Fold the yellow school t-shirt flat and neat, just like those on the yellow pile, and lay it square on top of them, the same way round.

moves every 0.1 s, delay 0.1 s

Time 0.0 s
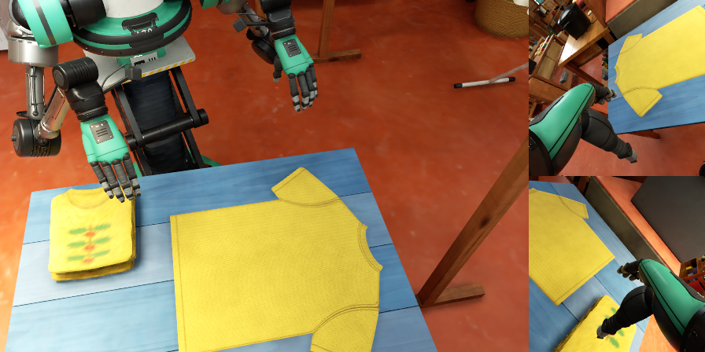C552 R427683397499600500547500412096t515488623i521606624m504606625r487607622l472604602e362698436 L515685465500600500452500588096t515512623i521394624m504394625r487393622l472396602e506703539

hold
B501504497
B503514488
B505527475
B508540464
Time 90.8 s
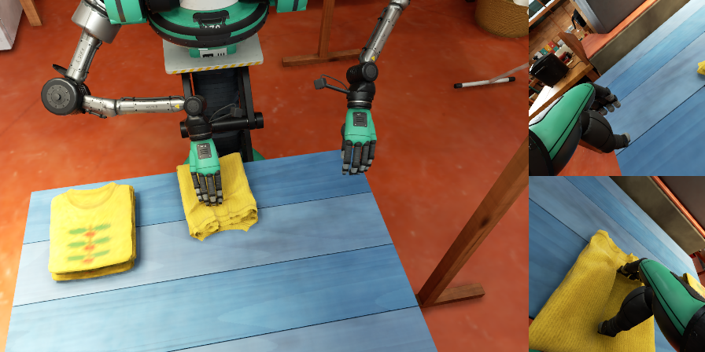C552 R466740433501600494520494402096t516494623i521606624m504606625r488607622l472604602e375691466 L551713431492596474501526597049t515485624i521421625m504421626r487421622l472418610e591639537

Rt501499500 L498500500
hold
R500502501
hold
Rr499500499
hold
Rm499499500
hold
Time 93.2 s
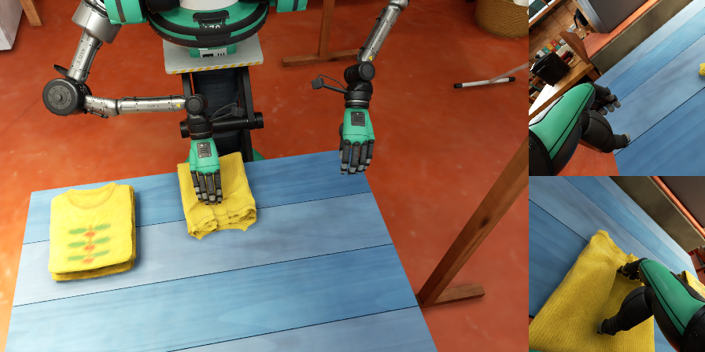C552 R466740433501600495518495402096t516493623i521606624m504606625r488607622l472604602e375692466 L551713431492596474500526597049t515485624i521421625m504421626r487421622l472418610e591640537

Rt501500500
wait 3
Rm501499500
hold
hold
R500501501500502500500
R500501502500503500500m500499500
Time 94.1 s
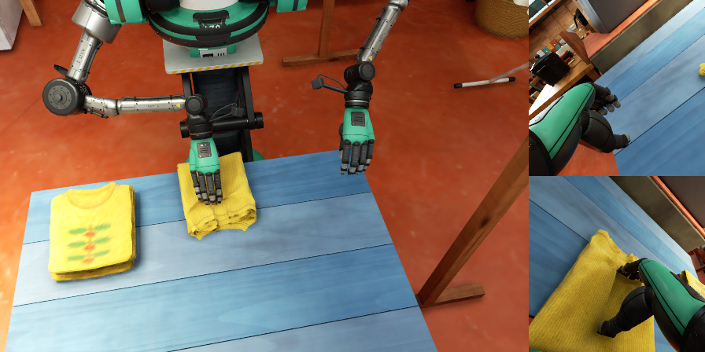C552 R466740434501600495517494402096t516493623i521606624m505606625r488607622l472604602e375692466 L551713431492596474500526597049t515485624i521421625m504421626r487421622l472418610e591640537

R500501503500504500500r499500500
R500502503500504500500m499499500
R499502503500504500500t501500500
R499501503500504500500
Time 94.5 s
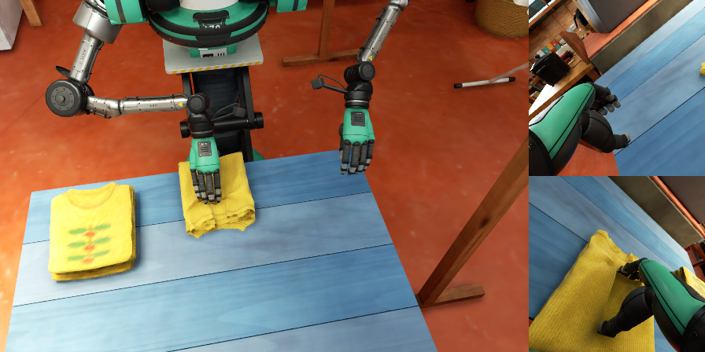C552 R466740434501600494512494401096t516493623i521606624m504606625r487607622l472604602e377693467 L551713431492596474500526597049t515485624i521421625m504421626r487421622l472418610e591640537

R499499503e502499498
R500496501t500499500
R500490500
R500483500t500502501i500497501m500496500r500497500l500498501
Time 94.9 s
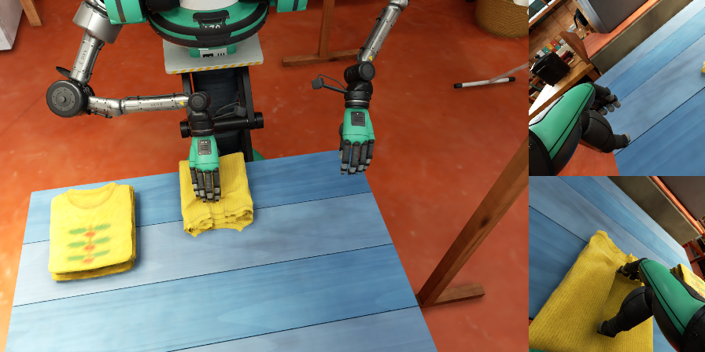C552 R466739435501600494510494401096t516493623i521606624m504606625r487607622l472604602e377692466 L551713431492596474500526597049t515485624i521421625m504421626r487421622l472418610e591640537

R497476499497498500500t499499501i500498500m500498500r500498500l500499501
R495471497494497499500t499500501i500496501m500496500r500496500l500497502
R491468494492497497500m500498500r500497500
R488468492492497495500t499503500i500496500m500497500r500498500l500499501
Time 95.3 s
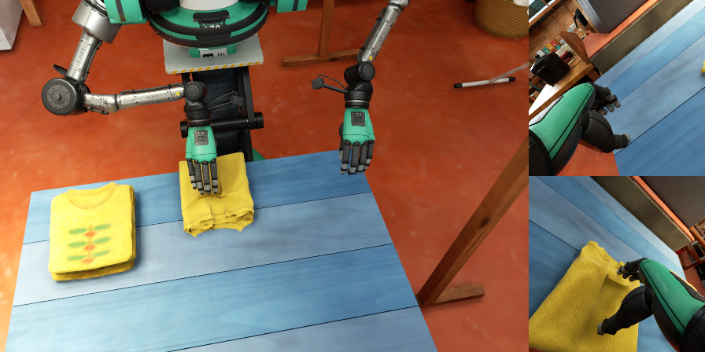C552 R464728433503599488513488402094t515493624i521602625m504602625r487603622l472602604e374689465 L551713431491596474500526597049t515485624i521421625m504421626r487421622l472418610e591640537

R484472489490496494500t500504501i500497501m500500501r500496500l500497501e472478504
R484477488490495494500t500509502i500495501m500498501
R489487492493496496500t500501500i500499500m500497500
R496495497t500498499
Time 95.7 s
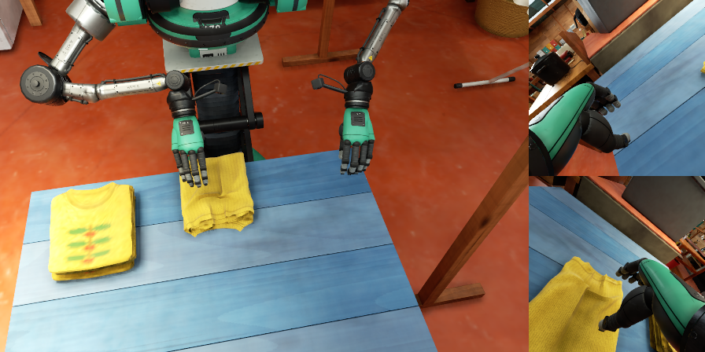C552 R459719429511597477517475405085t515499626i521597626m504601626r487599622l473596606e365683466 L551713431491596474500526597049t515485624i521421625m504421626r487421622l472418610e591640537

hold
hold
hold
B496499500
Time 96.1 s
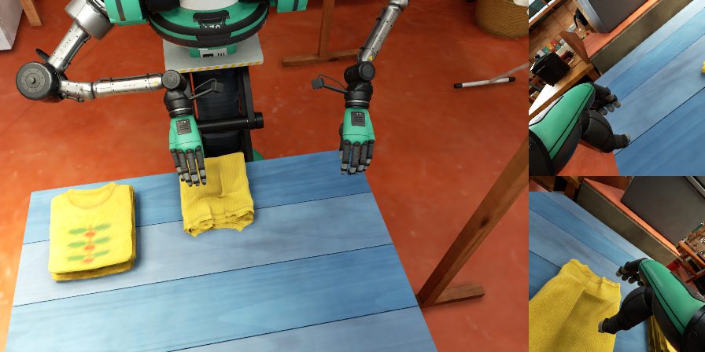C552 R459718429511596476517474405088t515495624i521598625m504598625r487599622l473595607e363681467 L551713431492596474500526597049t515485624i521421625m504421626r487421622l472418610e591640537

B486496500
B471491500
B457486501
B447483501
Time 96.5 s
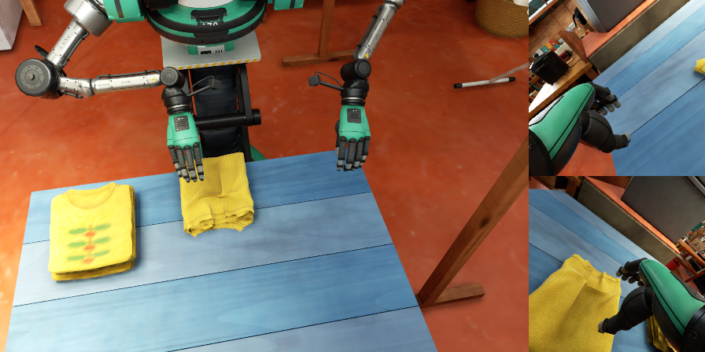C552 R456719435511597477518475405088t515495624i521598625m504598625r487599622l473595607e360681472 L548714437491596475500525597049t515485624i521421625m504421626r487421622l472418610e589640542

B443482501
B443482501
R501500499 B449484501
B460487500
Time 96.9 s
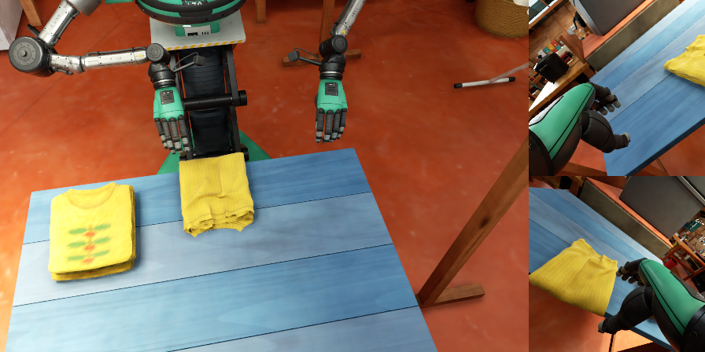C552 R443718459512596476518474405088t515495624i521598625m504598625r487599622l473595607e347681497 L535713462492596474499526597049t515485624i521421625m504421626r487421622l472418610e575640567

L501501499 B474492500
hold
hold
hold
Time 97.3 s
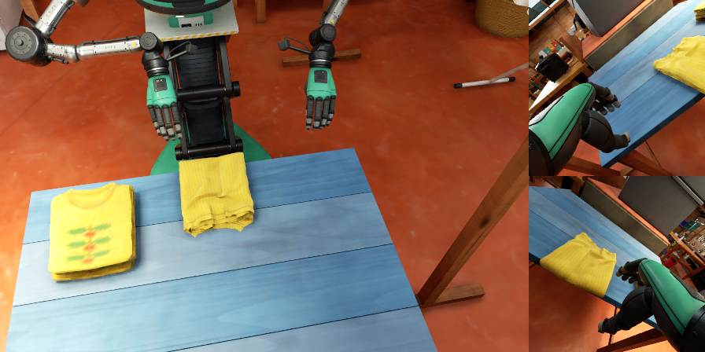C552 R440718466512596475518474405088t515495624i521598625m504598625r487599622l473595607e344681503 L532713469492596474499526596049t515485624i521421625m504421626r487421622l472418610e572640574

hold
hold
hold
hold
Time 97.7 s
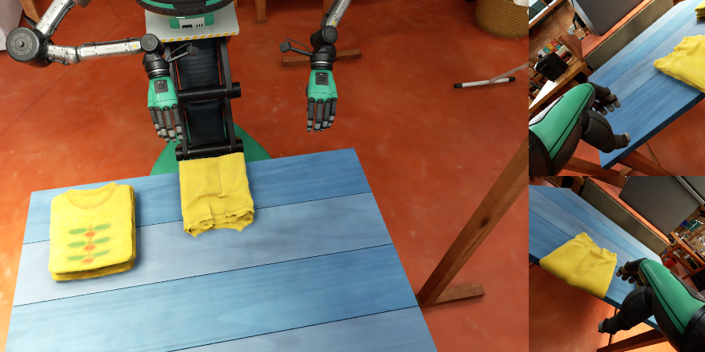C552 R440718465512596476518474405088t515495624i521598625m504598625r487599622l473595607e344681503 L532713468492596474499526597049t515485624i521421625m504421626r487421622l472418610e572640573

hold
hold
hold
R500501501498500499500t500502500i500499500m500499500l499503499 L494501503498500500500
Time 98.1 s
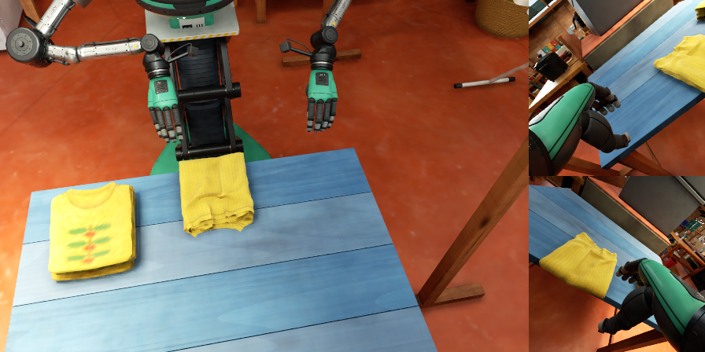C552 R440718465511596476518474405088t515495624i521598625m504598625r487599622l473595607e344681503 L532713468492596474499526597049t515485624i521421625m504421626r487421622l472418610e572640573

R500502501497499498500t500505501i500498500r500497500l499501500 L488503504496500501500
R499503501496499498500t500512502i500495501m500497500 L483506505495499502500
R499503501495500497500t500504500i500496500m500496500r500496500l500498501 L482506505495499501500
R500504501494500497500t500503500i500499500m500499500r500497500 L481507506494499501500
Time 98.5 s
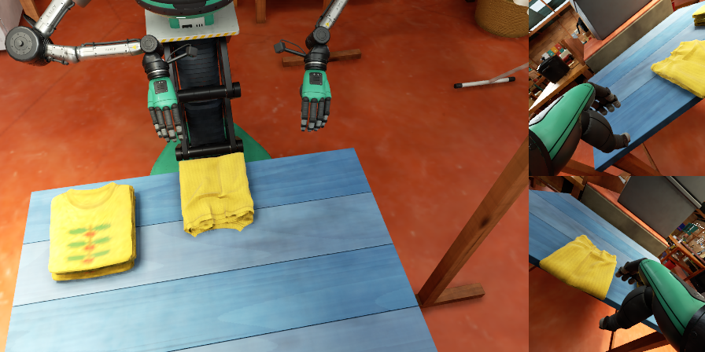C552 R440719465514595472518470406078t515502625i521595626m504596625r487596622l472596606e343681504 L527715469490595469498531595049t515485624i521421625m504421626r487421622l472418610e572641573

R500505502494499497500t500496499m500498500r500498500 L479507506494500502500
R500506501493499497500t500498500i500501500m500499500r500497500l500498501 L478508507493500502500
R500506502493499496500t500504500i500497500m500498500r500495500l500496501 L477509507492499502500
R500507501492499496500t500501500i500499500m500498500r500498500l500498501 L476510507492499502500
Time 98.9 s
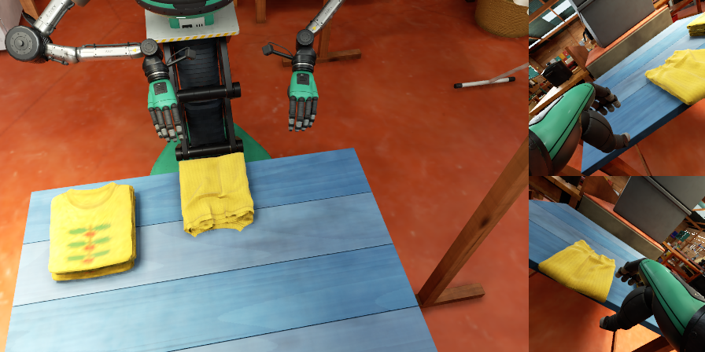C552 R441721465518591464517461410078t515501625i521594626m504594625r487593622l472594608e341682507 L519718471489591460497540592049t515485624i521421625m504421626r487421622l472418610e572645572

R499507501492499496500t500503500i500496500m500495500r500495500l500496501 L475509506491499503500
R499508501492499496500t500502500i500496500m500495500r500495500l500496501 L476510505491499502500
R500508502492499496500t500505500i500494500m500495500l500493501 L476511505491499502500
R500509502491499495500t500503500m500495500r500495500 L477511505491500503500
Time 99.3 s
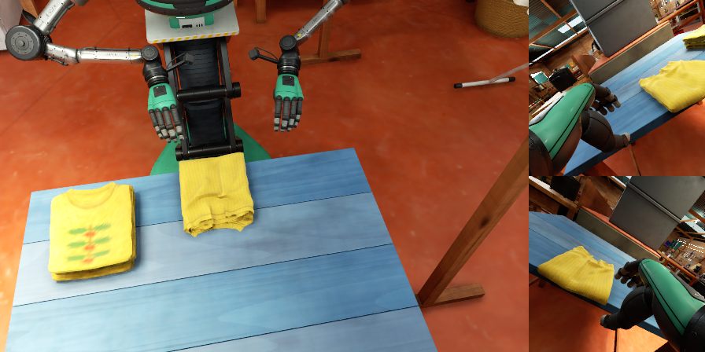C552 R441724466525585453516449416068t515505625i521589626m504588625r488586622l472587609e340683512 L508722473487584448494552585049t515485624i521421625m504421626r487421622l472418610e571658570

R500509502491499495500t500504500i500494500m500495500r500495500l500495500 L477511504490500503500
R500510501491499495500t500507500i500496500m500495500r500495500 L478512503490499503500
R501510501491499496500t500502500i500496500m500495500r500496500 L479512502490499502500
R500510501491499496500t500502500i500496500m500496500r500498500 L480512501491499502500
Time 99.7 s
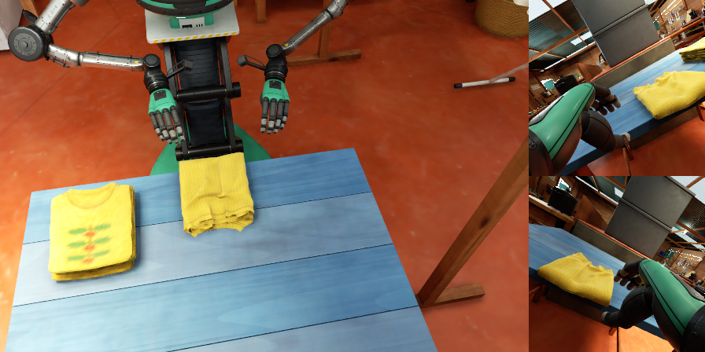C552 R441727466530577444514439422058t515511625i521584626m504583625r488581622l472582609e339685514 L500726474484577438491561578049t515485624i521421625m504421626r487421622l472418610e568667569

R500510501492498496500t500503500i500496500m500497500e502503501 L481512500492500501500
R500511500493498497500 L482512500492501500500
R501511499493498497500t500499500i500500499 L483512499492501500500
R501512499493498497500t500504499i500497499m500498499 L483512499492500500500
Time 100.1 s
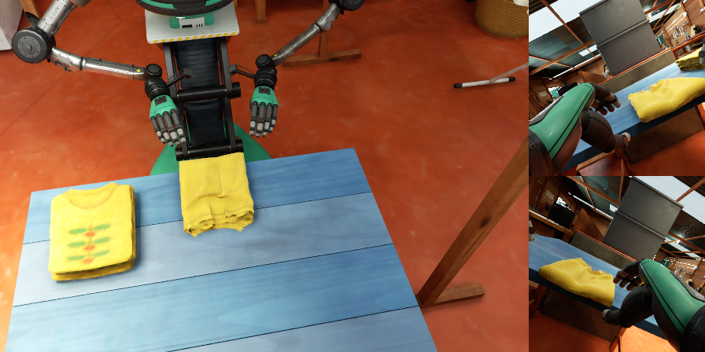C552 R441732466536568436513429431051t515513625i521580625m504580625r488580622l472582609e341687515 L492731473484568428491571569049t515485624i521421625m504421626r487421622l472418610e562681568

R501512499493498497500t500501500i500499500m499500500 L484512499493500500500
R501511499493498497500i500500501m500501500 L485510499493500500500
R501511499493498497500m500501501 L487510499493501500500
R501510499494498497500 L488510499493501500500
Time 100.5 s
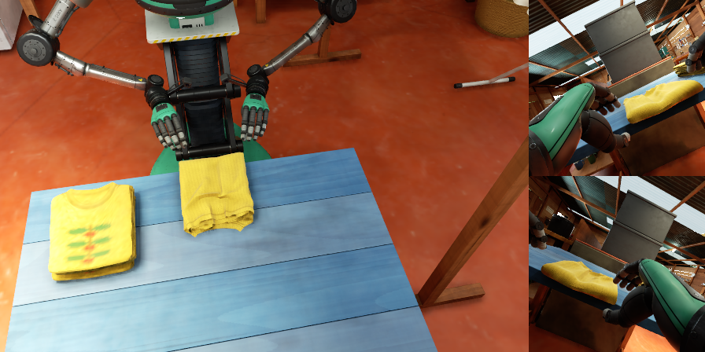C552 R442736465540561432512423438050t515514625i521579626m504580625r488580622l472582609e342689516 L486735472484561422491577563049t515485624i521421625m504421626r487421622l472418610e557688568

R501510498494499498500 L490510498494500500500e489513493
R501510498494499498500 L490509498494500501500
R501510499495499498500 L491509498495500501500
R501508499496499498500 L492509498495501500500
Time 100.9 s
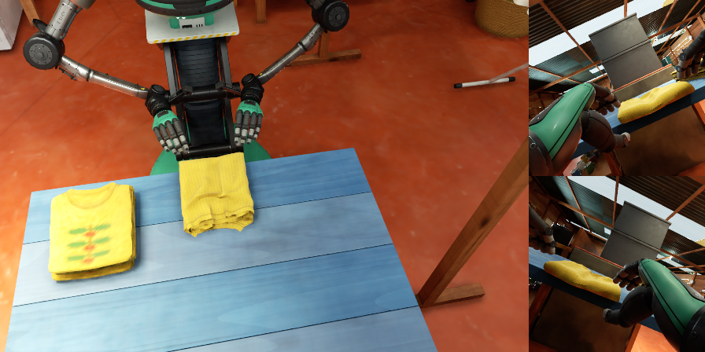C552 R443740465544554428510417445050t515514625i521579626m504580626r488580622l472582609e345692516 L482738472483554417491583556049t515485624i521421625m504421626r487421622l472418610e552693565

R502507499496498498500 L494507498495500500500
R501507499496499498500 L494506499496500500500
R501507499496499499500 L495505499497500500500
L497503499
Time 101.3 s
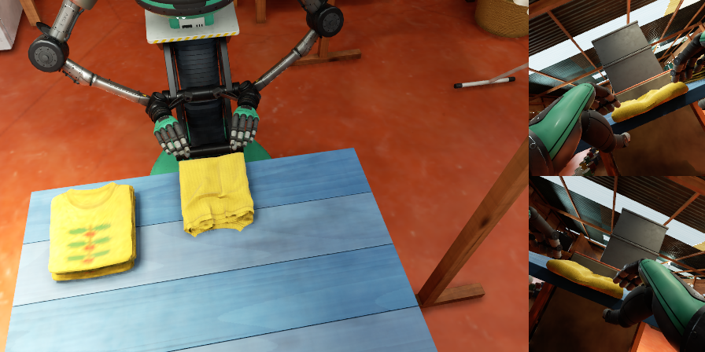C552 R443743464547548425509414450050t515514625i521579626m504580626r488580622l472582609e348695516 L479741471483548414491586550049t515485624i521421625m504421626r487421622l472418610e547698564

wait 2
L500500500
hold
R500500498 L501500498499500500500
R501499494499500499500 L501499494498500500500
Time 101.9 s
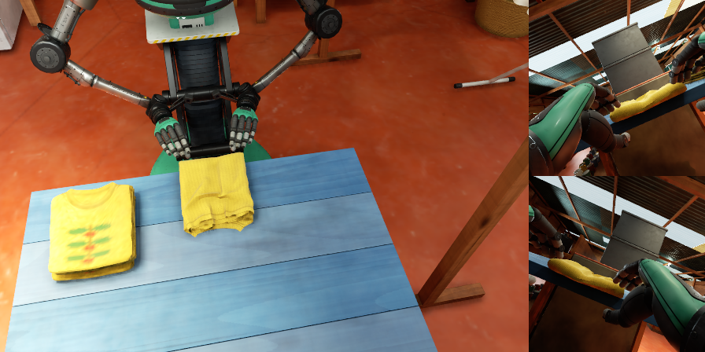C552 R443743464547547425509413451050t515514625i521579626m504580626r488580622l472582609e348695516 L479742470483548414491586550049t515485624i521421625m504421626r487421622l472418610e547698563

R501498490497500499500t500501499i500499499m500499499r500499500l500499500 L502499491497500499500l500501500
R502498489496500499500 L502499489497500499500
R502499488496500499500t500501500i500499500l500499500 L502499488496500499500t500499500i500501500m500501500r500501500
R503499487496500499500r500499500 L502498487496500500500
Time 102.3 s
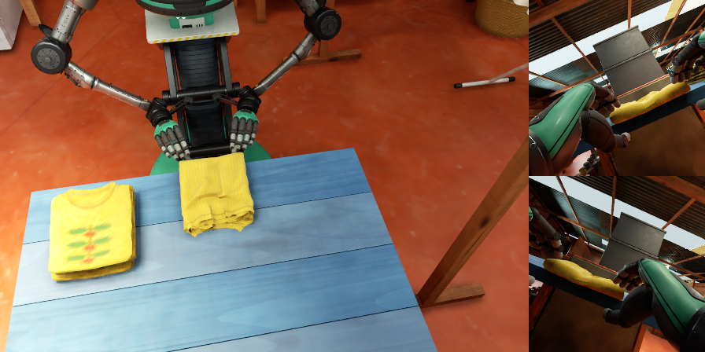C552 R444743461547544424509412454048t515515624i521578625m504579625r488580622l472581609e350696515 L479741467483545412492588546049t515485624i521421625m504421626r487421622l472419610e546699562

R502499487495500500500t500502500i500499500r500499500l500499500 L502499487495500499500t501497500l501501500
R502499488495500500500t500507499i500496499m500498500 L502499488495500499500t501493500i500503500m500502500r500501500
R502500489495500499500t500502500i500499500m500500501r500499500l500499500 L502500489495500499500t500498500i500501500m500501500r500501500
R502500490495500499500t500505500i500497500m500499500r500494500l500494500 L502500490495500499500t500501500i500501500m500501500
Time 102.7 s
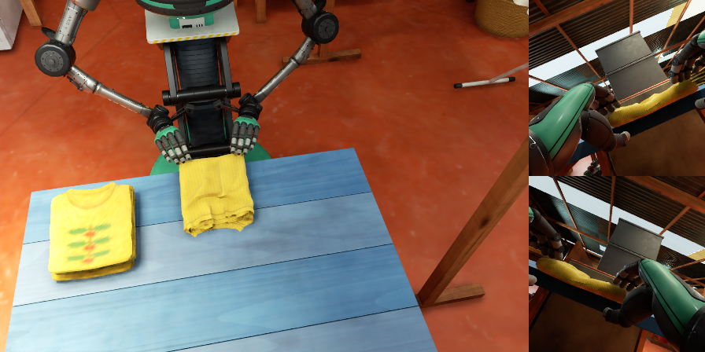C552 R445742455548538421508409460043t515519624i521576625m504578625r488579622l472580609e353697513 L480741461484538409493591540043t515481624i521423625m504423625r487422622l473420610e544701558

R501500491495500499500t500498500i500501500m500499500r500498500l500499500 L502501492495500499500t500502500m500501500r500501500l500501500
R501500493495501499500 L501500493495500499500i500501500r500501500
R501502495495501499500t500498500i500500501m500498500r500501500l500501500 L501501494495500500500t500498500r500505500l500504500
R501503496i500499500 L501503496497500500500t500493500i500503500m500502500r500506500l500506500
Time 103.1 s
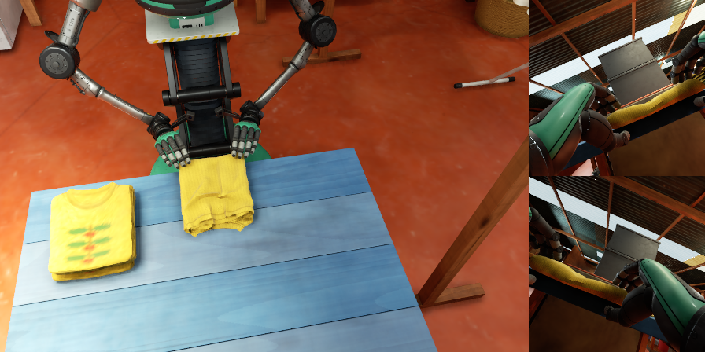C552 R446742452548533419506406466043t515519624i521576625m504577625r488576622l472578609e356698512 L481741458484533407494594534044t515482624i521423625m504423625r487422622l473421610e542702556

R500505496t500501500i500499500m500500501r500497500l500496500 L501505497t500499500i500501500m500501500r500503500l500502500
R500505497499500500500t500506499i500497499m500499500r500495500l500495500 L500505498t500495500i500503500m500503500r500504500l500504500
R500506499t500502500i500499500r500497500l500497500 L500506498499500500500t500502500i500501500m500501500r500498500l500498500
R500506499t500505500i500497500m500498500r500496500l500497500 L500506499
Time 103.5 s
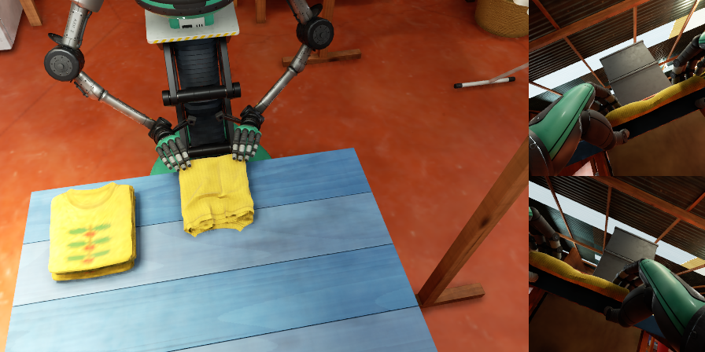C552 R446744450548530417505405469041t515519624i521575625m504576626r488574622l472575609e358700512 L481742457484530406494595531039t515479624i521425625m504425625r487427622l473425610e540703554

R500505499t499498501i500500501m500499500r500503500l500503500 L500505500i500499500
Rt499497501i500501500 L500502500
Rt499495501 Lt500501500
hold
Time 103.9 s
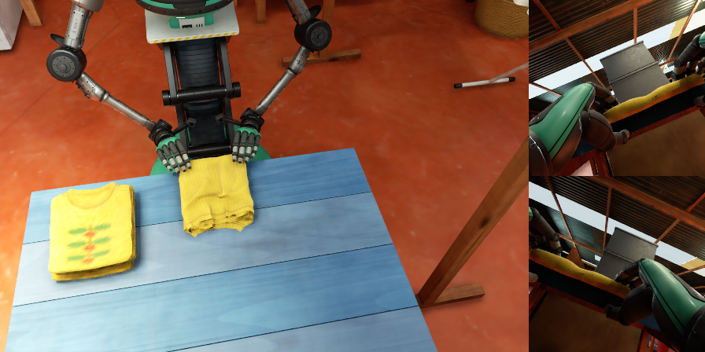C552 R446746450548529417506405469038t515521624i521574626m504575625r488574622l472576609e359700512 L481744457484529406494595530039t515480624i521426625m504426625r487425622l473423610e539704554

Rt500499500m500499500
hold
Rt500501499r500499500 L500500500t500499500m500501500r500501500l500499500
Rt500504499i500499500r500495500l500495500 Lt500497500i500501500r500505500l500504500
R500501500t500509499i500497500m500498500r500494500 L500501500t501493499i500504499m500502499r500506500l500506500
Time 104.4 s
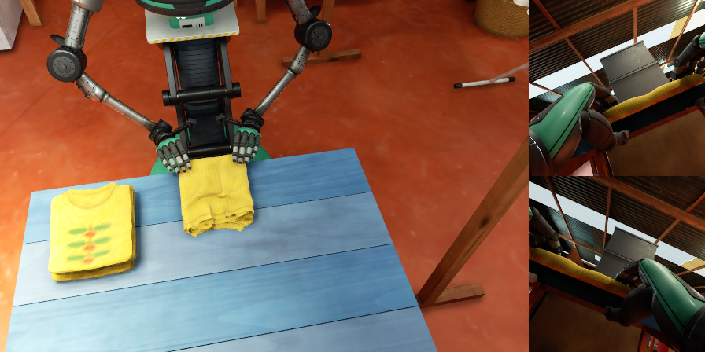C552 R446746450548529417506405469039t515520624i521575625m504575625r488574622l472576609e359700512 L481744457484529406494595530039t515480624i521426625m504426625r487427622l473423610e539703553

R500501501t501513498i500494499m500497499 L500501501t500499500i500501500m500501500r500503500l500503500
R500500502t501518496i500491498m500495498l501498500 L500500501t500494499i500503499m500503499r500503500l500504500
R500498501t501514497i500493499m500495499r500498500l501497500 L500499502t499500501i500501501m500502501r500499500l500500499
R500497502t501517496i500493499m500494499r500498500 L499498502t500499500i500501500m500501500r500502500l500502500
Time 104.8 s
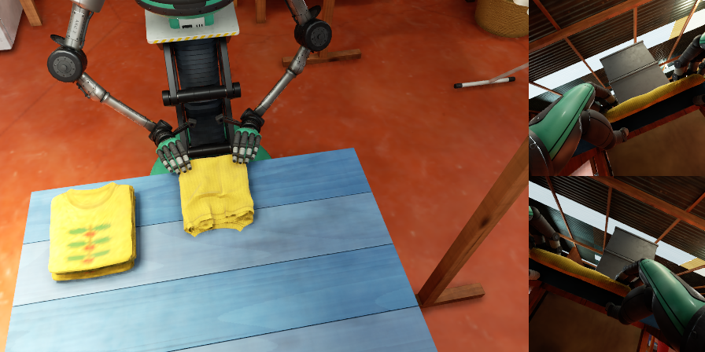C552 R446746450548530417506405469029t515526624i521568624m504572624r488569622l473571609e360700512 L481744457484529406494595530031t515475624i521429625m504428625r487431622l473429609e539704554

R499496502t501514497i500496500m500496500r500498500 L499497503t500494499i500503500m500502500r500502500l500502500
R499495503t502519495i500494499m500494499r500497500l500497500 L499497502t500498500i500504500m500504500r500502500l500502500
R499495503t501517495i500495499m500495499r500497500 L500497502t500497500m500505500r500502500l500503500
R500494504t502521494i500494499m500494499r500497500l500497500 L500497502i500504500m500505500r500502500
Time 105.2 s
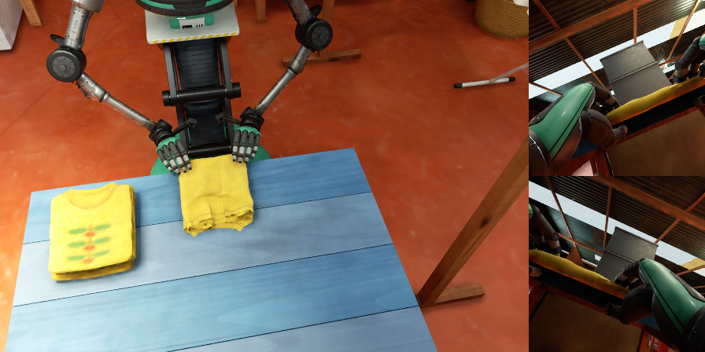C552 R446746451548530417506405469027t515525625i521565624m504569625r488566622l473568609e359700512 L481744457484529406494595531026t515472624i521431625m504431625r487433622l473431609e539703554

R500494504t502519495i500496499m500496499r500497500l500498500 L500496503t500497501i500505500m500505500r500503500l500503500
R499493504t502523494i500495499m500495499l500498500e497496497 Lt500498500i500502500m500501500r500505500l500504500
R499493504t502521494r500498500l500498500 L499497502t501492498i500504499m500503499r500505500l500505500
R498495502t501516495i500495499m500496499l500498500 L499497502t500497500i500504500m500505500
